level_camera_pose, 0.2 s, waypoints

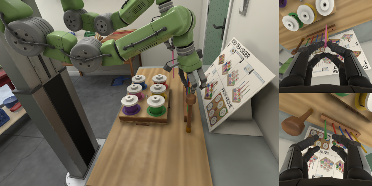R 174 338 522, 25 97 7, -25 0 97, 34, tips 18 -25 146, 18 25 147, -18 25 147, -18 -25 147. L 138 230 693, 23 96 -15, 58 -1 82, 3, tips 18 9 147, 18 -10 147, -18 -5 147, -18 8 146. Base. Camera 524, -7 55 83, 99 12 0
R543584381525597507475500597034t500500500i500500500m500500500r500500500 L534557423523596485558499582003t500500500i500500500m500500500r500500500 B500500500

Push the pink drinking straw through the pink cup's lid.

R543584380525597506475500597034i500500499m500500499r500499500 L519555421521597485559500581000t500497499i500506498m500503499r500497499
